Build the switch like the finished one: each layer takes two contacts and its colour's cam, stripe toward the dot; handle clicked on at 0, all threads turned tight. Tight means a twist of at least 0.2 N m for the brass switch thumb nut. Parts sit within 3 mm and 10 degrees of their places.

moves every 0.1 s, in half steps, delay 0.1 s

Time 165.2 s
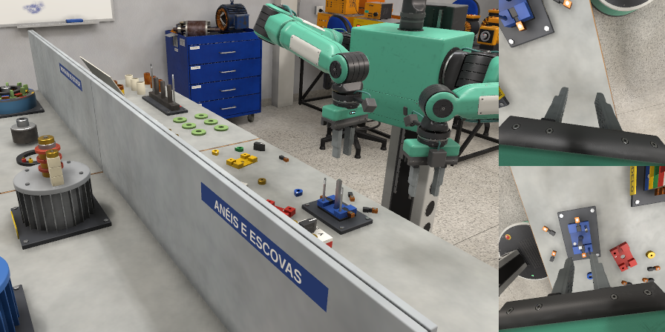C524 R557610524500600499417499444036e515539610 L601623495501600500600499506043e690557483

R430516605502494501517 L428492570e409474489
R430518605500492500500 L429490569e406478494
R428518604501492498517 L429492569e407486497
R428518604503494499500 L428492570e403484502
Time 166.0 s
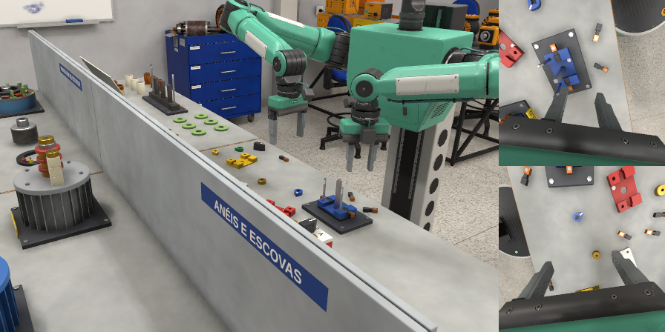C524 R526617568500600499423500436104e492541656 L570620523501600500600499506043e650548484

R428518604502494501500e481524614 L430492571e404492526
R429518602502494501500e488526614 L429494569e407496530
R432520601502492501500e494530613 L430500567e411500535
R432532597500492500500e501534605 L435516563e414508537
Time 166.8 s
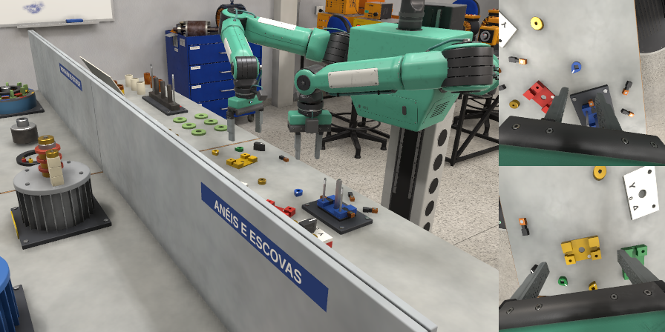C524 R499633607500600500430500429110e490555697 L543629550501600500600499506043e615553498

R496546509 L492566509e475538510
R502520501 L498548503
R503504499 L502530501
L504514500
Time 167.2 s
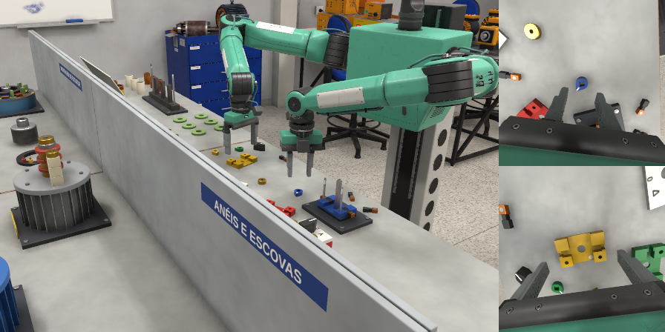C524 R497642609500600500430500429110e490557697 L540642552501600500600499506043e611559499

hold
hold
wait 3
R504496498 L504498498
R507496497
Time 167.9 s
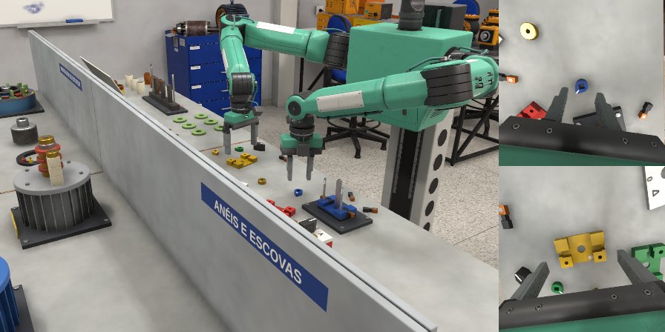C524 R497642609500600500430500429110e490557697 L540643552500600500600500506043e611559499

L504498498
R503498499
hold
L503500499
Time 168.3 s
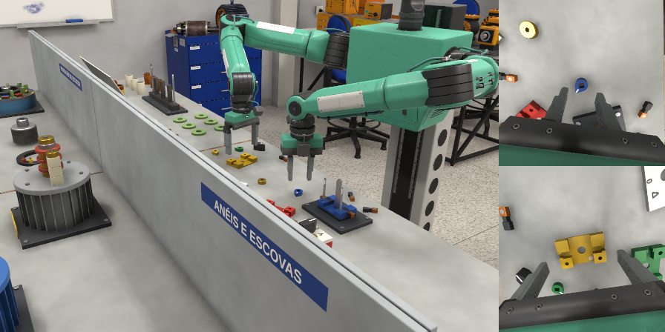C524 R498642609500600500430500429110e490557697 L541643551500600500600500506043e612559499

L503510499
L503524499500502500500
L503536499
L503542499
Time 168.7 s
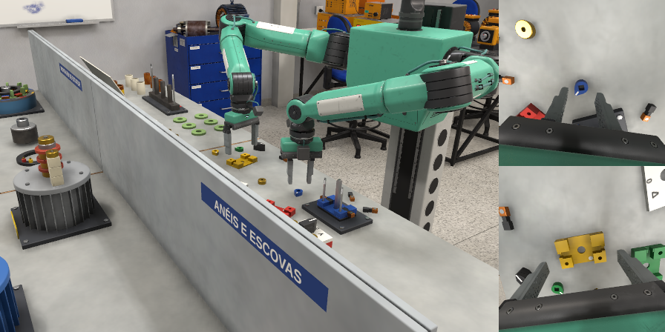C524 R498642609500600500430500429110e490557697 L541647551501600500600499505043e611562499

L503536499
L503524499501500503460
L502512501501500503460
L503502499500500500460
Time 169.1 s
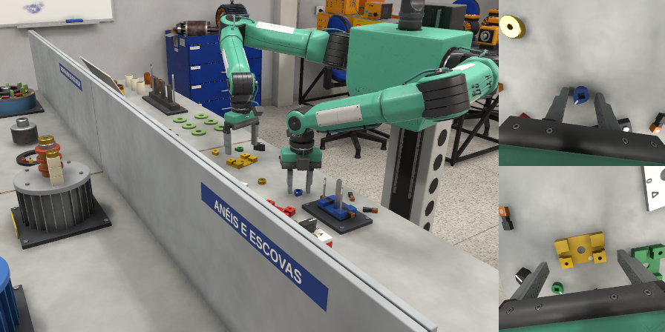C524 R498642609500600500430500429110e490557697 L541654551500600500600500505024e610565499

L503498499500500500490
L502498501500500500490
L502484501500500500490
L503464499
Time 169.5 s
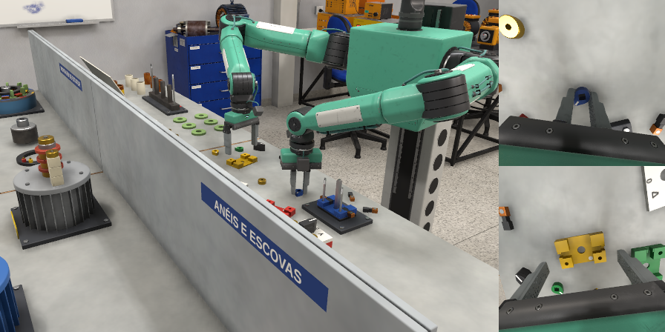C524 R498642609500600500430500429110e490557697 L541653551500600500600500505023e610565499

L505446496500498500500
L508438495500494500500
L508440491500478500500
L509446489500460500500e514462497
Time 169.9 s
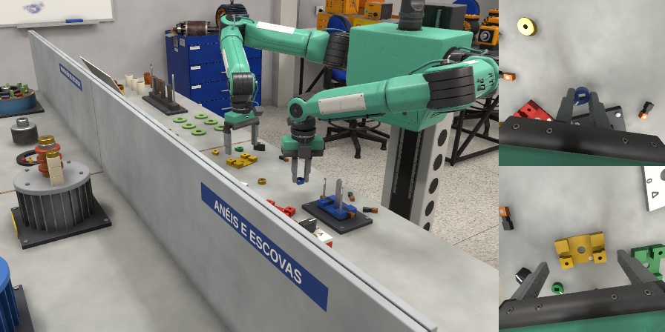C524 R498642609500600500430500429110e490557697 L541641550500600500599500513023e613558498

L511450486500438500500e518464495
L515452484500420500500e522468493
L520456480500410500500e528468490
L522458474499406502500
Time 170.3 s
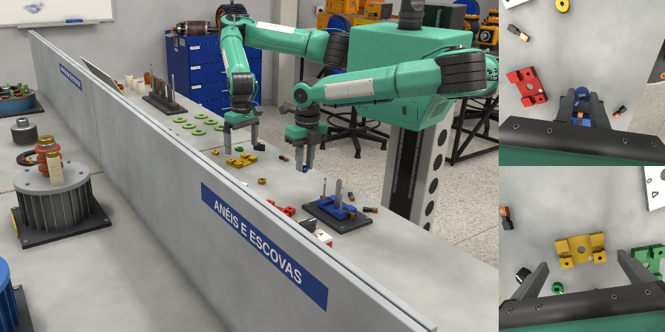C524 R498642609500600500430500429110e490557697 L544631547500600500578500562023e618550496

L522462469500402500500
L525468469502404501500
L527474465502404501500e539474487
L529478462500404500500e537472491
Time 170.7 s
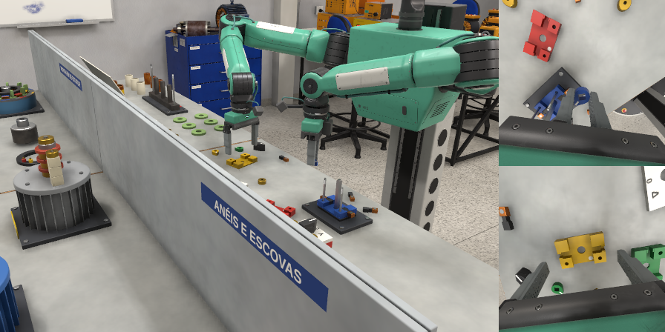C524 R498642609500600500430500429110e490557697 L549624540500600500518500598023e626544494

L529480462500404500500e536474492
L531484460500404500500
L531488460500404500500
L531490460500404500500
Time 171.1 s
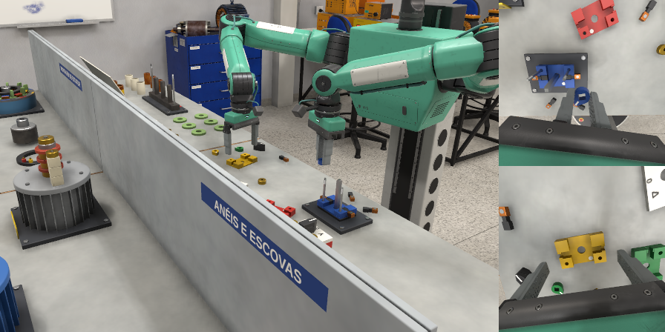C524 R498642609500600500430500429110e490557697 L555621531500600500449500586023e635539491

L529492462500404500500
L527494465500404500500e531482496
L524498470500404500500e523480501
L519500474500406500500
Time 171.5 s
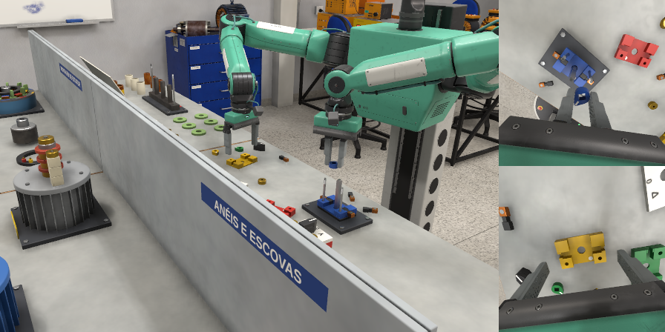C524 R498642609500600500430500429110e490557697 L560620524500600500405500532023e642535490

L516506479500420500500
L513510484500436500500
L509510494500458500500
L504508498500478500500
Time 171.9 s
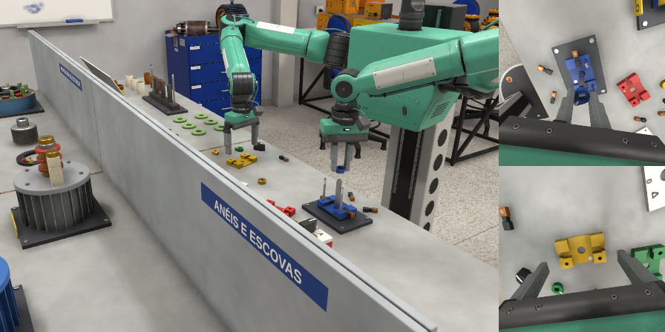C524 R498642608500600500430500429110e490557697 L562622520500600500401500484023e644534490

L503504499499490502500
hold
hold
L502508501
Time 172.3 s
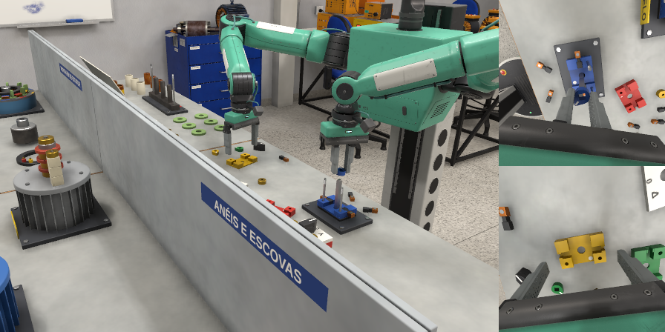C524 R498642609500600500430500429110e490557697 L562623520500600500402500480023e645534490

L502518501
L503526499
R502500501 L503530499
R503508499500498500500 L502536501
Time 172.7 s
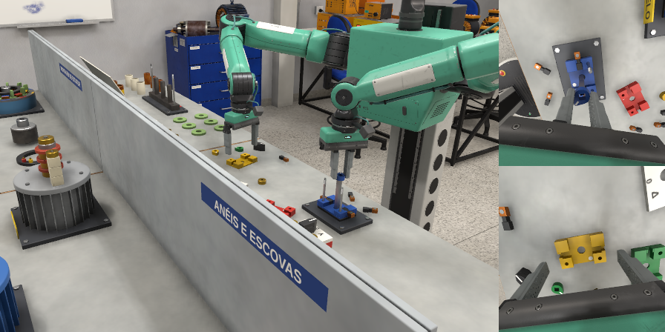C524 R498642609500600500430500429110e490557697 L562628520500600500402500480023e643537490

R504518500 L503546499e479518499
R503526499 L503556499
R502532501 L503562499
R502532501 L503560499
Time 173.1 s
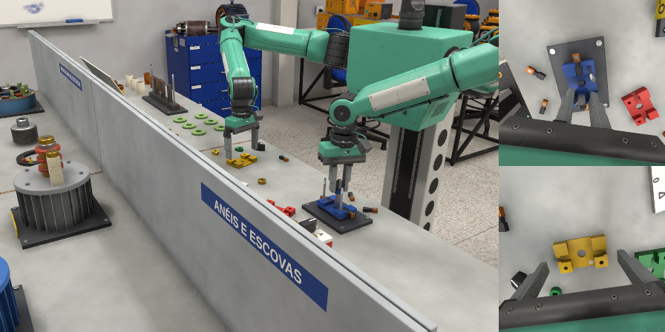C524 R498648609500600500431500428110e489559695 L562640520500600500402500480023e639542489

R503528499 L503548499
R503518499 L503532499500500500500
R502510501499500502460 L503516499500500500510
R502504501499500502460 L503506499500500500509
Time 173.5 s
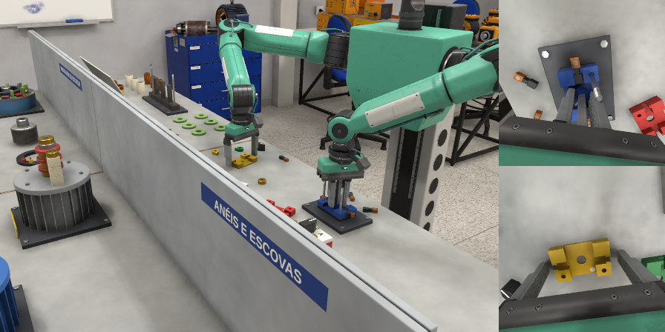C524 R498652609500600500431500428110e489561694 L562647520500600500402500480029e637546488

R504500500500500500460
R503498499500500500460
R503496499500500500490 L502494501
R504484498500500500490 L502478501
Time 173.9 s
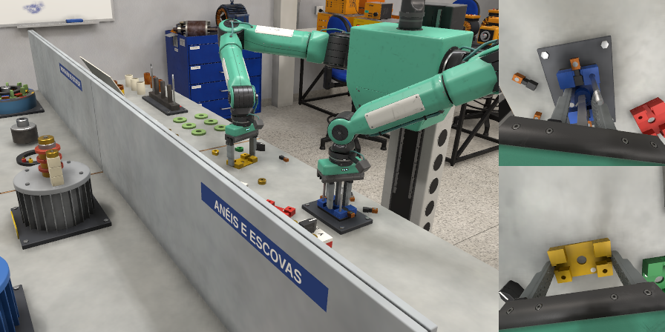C524 R498653609500600500431500428089e489561694 L563647520500600500402500480032e637546488

R507468493500498500490 L502456501
R521456475500494500500 L503424499
R538452456502490501500 L503402499e522452510
R552454434502480501500 L504408493
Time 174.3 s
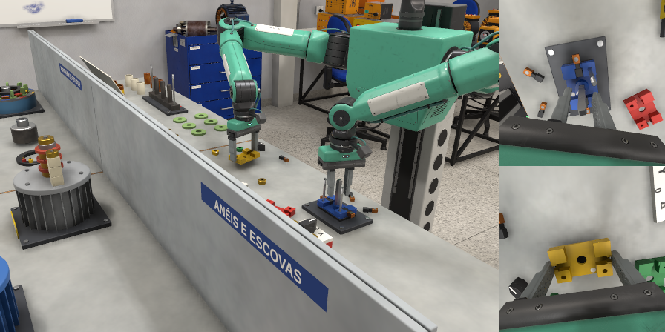C524 R502645603500600500434500425089e488558690 L562633520500600500402500480032e642539489

R562460423500472500500e495474409 L504428483500506500500
R564466415500466500500e499472399 L503454466500522500500
R564470415500462500500 L504474450498542499500
R567470415498460499500 L506488435498568499500
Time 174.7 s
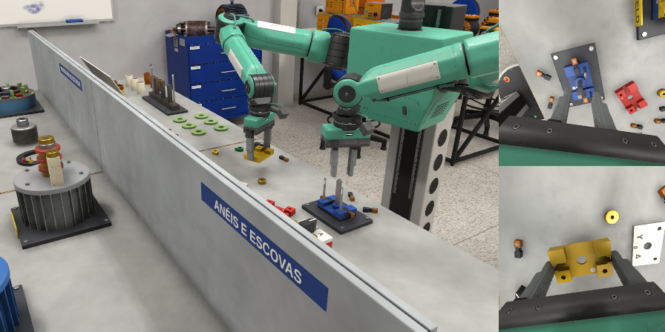C524 R515637586500600501454500411089e488553669 L563622513500600500400500496032e647536489

R567470419498460499500 L507496426500586500500
R565470418500460500500e518486402 L506500421500594500500
R566470416500460500500e524486401 L506504421498598499500
R566470416498460499500e529490404 L506506421498600499500
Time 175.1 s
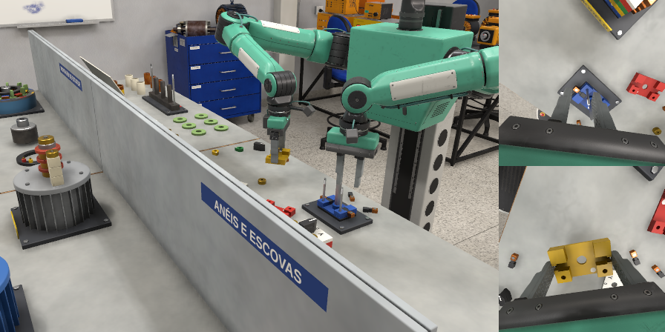C524 R529631568500600501482501402089e491550648 L564622497500600500419500559032e653543485

R565470418497460501500 L506506421498600499500
R565470418499460502500 L506504421500600500500e507524493
R565470418500460500500 L506504421500600500500
R564470420498460499500 L505506422499600502500
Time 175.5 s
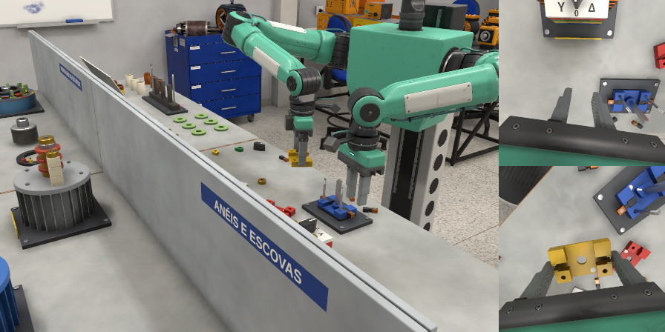C524 R542625549500600501512501401089e499548629 L565624479500600500480500598032e656548483

R562472419498460499500 L504510424497600501500
R564472420500460500500 L503512426497600501500
R564476420498462499500e559502419 L504514431498598499500
R558484425497466501500 L505518444498590499500
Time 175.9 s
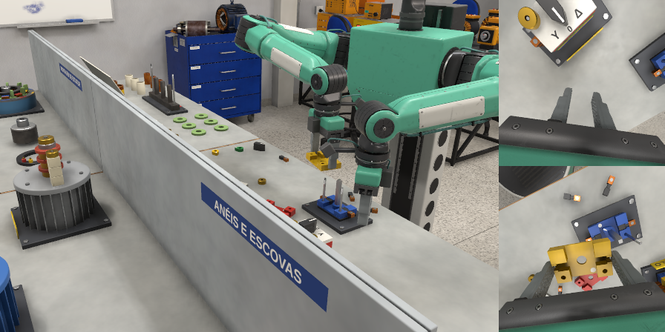C524 R556620531500600501540500408089e511549611 L566627462500600500550500587032e656555482

R550492437497474501500 L502518461500576500500
R533506460500484500500 L501518477500552500500
R517514480500492500500 L499514490497528501500
R506510494 L500506500
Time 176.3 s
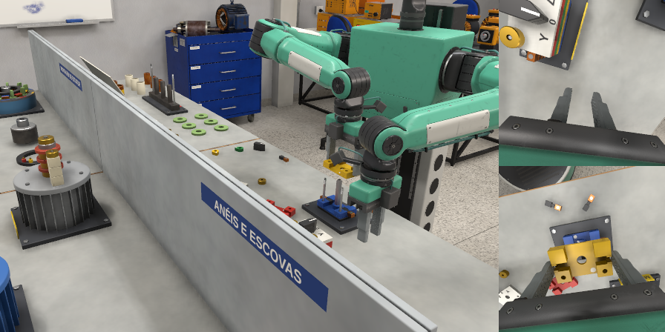C524 R564621521500600501553501415089e519551602 L566631456500600500580500560032e654558482

L500500504500502500500
hold
L501498503
hold
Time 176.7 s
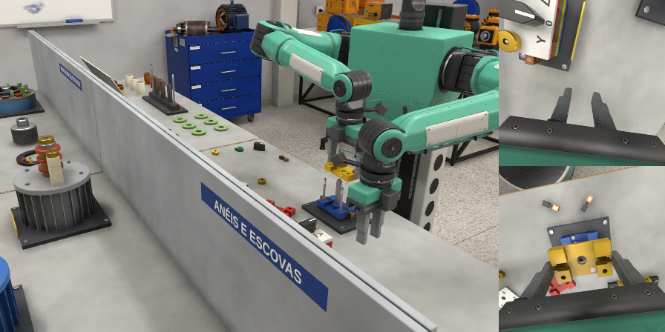C524 R564621521500600500553500415089e519552601 L566632456500600501581500559032e654559482

hold
R500498504 L500496504
R497498508 L498496506
hold
hold
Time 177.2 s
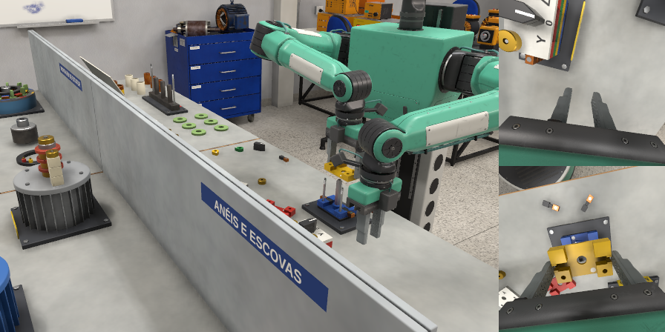C524 R563622521500600500553500415089e519551602 L566632456500600501581500559032e654559482

hold
R494504498498500496500
R488508497497500493500
R487510499498500492500
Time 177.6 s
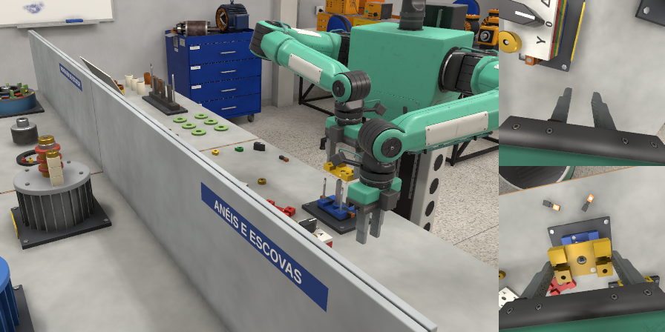C524 R563622521502600500553499415089e518553603 L566632456500600501581500559032e654559482

R491510499499500494500
R496510502
R499510502
R501510503
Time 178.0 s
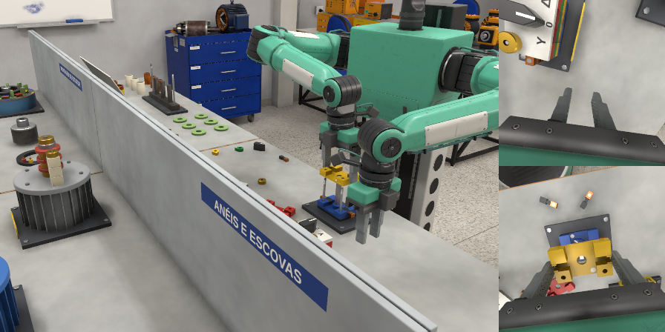C524 R561625520505600499552497415089e517555603 L566632456500600501581500559032e654559482

R501514503
R500524504
R498536503
R499546502
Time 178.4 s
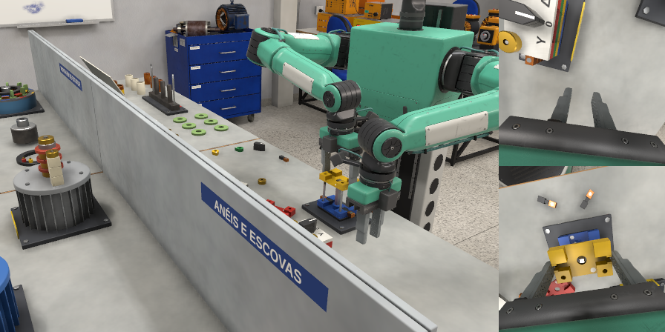C524 R561630520505600499553497415089e516558603 L566632456500600500581500559032e654559482

R499552502
R501550503499500502500
R501540503500500504500
R501528503501500506500
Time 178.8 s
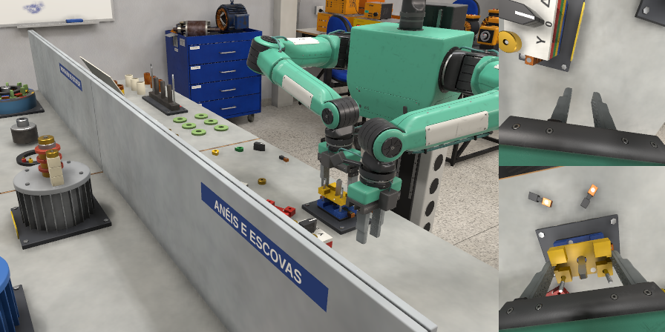C524 R561640520504600499553497415089e517564601 L566632456500600500581500559032e654559482

R501516503501500506512
hold
hold
hold
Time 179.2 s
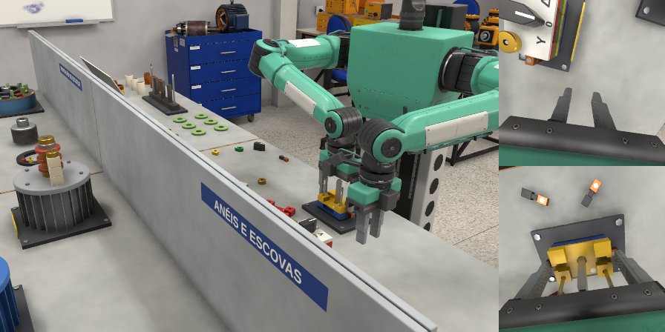C524 R561644520501600500553499415101e518565600 L566632456500600501581500559032e654559482

R501494503
R501478503
R501458503 L501496503
R501428503 L501484506e493490503
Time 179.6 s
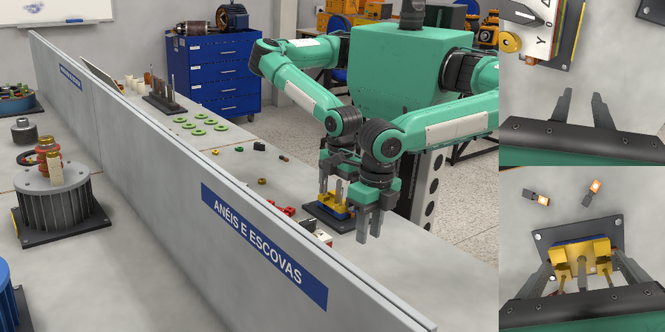C524 R561641520501600499553499415101e518562601 L566632456500600501581500559032e654559482

R498406506502500501500 L500470512
R488406518502502501500e492448519 L496458528
R473424538500504500500e477452535 L492454549
R451454564500512500500 L487462572
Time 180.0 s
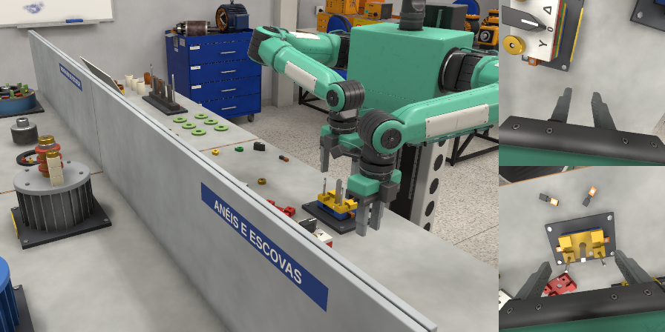C524 R559623522500600500552500414101e515551606 L565626460500600500581500559032e655554482

R432480587500520500496 L482474591
R421500599500528500500 L481486600
R421512599500534500489 L481494602
R421518599500538500500e446500598 L483500603e475488505
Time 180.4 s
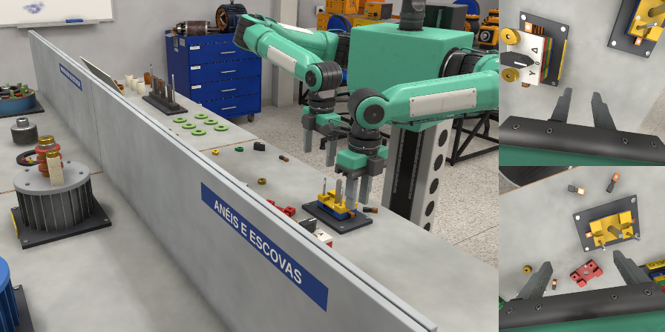C524 R545620540500600499537499407088e501549625 L561621479500600500581500559032e653551483

R424518599503540499490e452500600 L482502601500500500500e468486508
R423516600501540498500e456504605 L481502602e465490510
R421518599500540500489e464508608 L481502602e460492510
R419518600502540501500e470508609 L481502602
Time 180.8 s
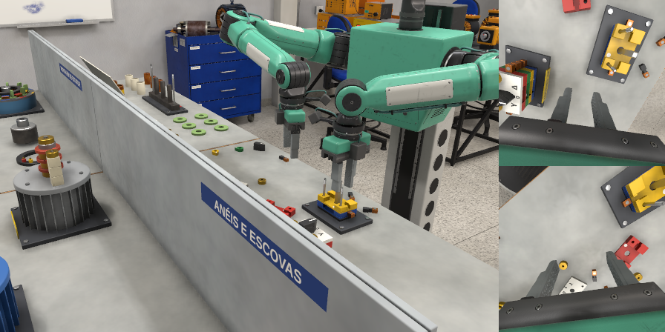C524 R528624561501600499509499400067e492549649 L558622500500600500581500559032e647548485

R421518599502540501489e476512611 L482500601
R424518599500540500500e483514611 L484502599
R424516599500540500490 L482502601
R422516598502538501500 L482502601
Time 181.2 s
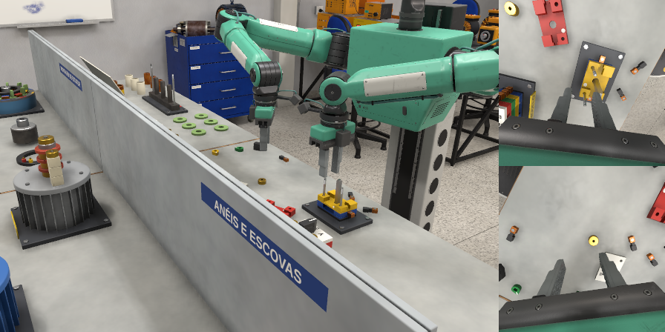C524 R511628582500600499478499402045e488551673 L554622522500600500581500559032e636546489

R421518599502538501500 L482502601
R422518598502540501500e510520599 L484502599
R424516596500540500500e516518594 L484502599
R424516596500538500500e520522594 L484502599
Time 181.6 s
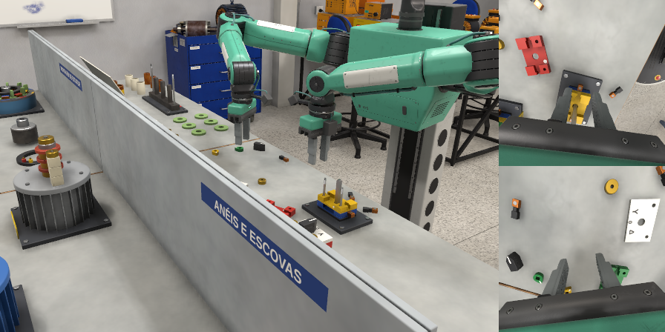C524 R494632604500600500451500413044e490556697 L549623543500600500581500559032e623544495

R426520595502536501500e523522586 L484502599
R431526589502532501500 L485502600e433492547
R441530576502524501500 L485500597
R460530550500516500500 L485502597
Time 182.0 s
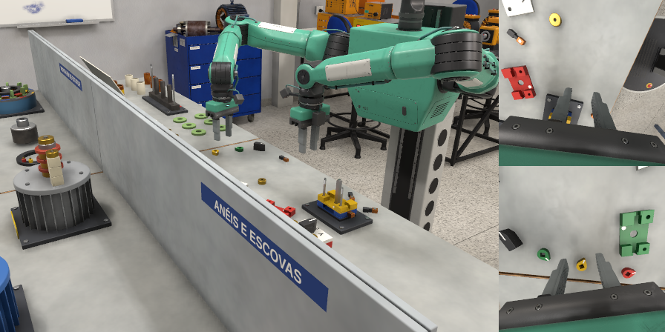C524 R479638623500600500431500428044e495561714 L545624565500600500581500559032e609542505

R480528527 L485504597
R493516510501502503500 L485502597
R501504503 L484502599
L485508597
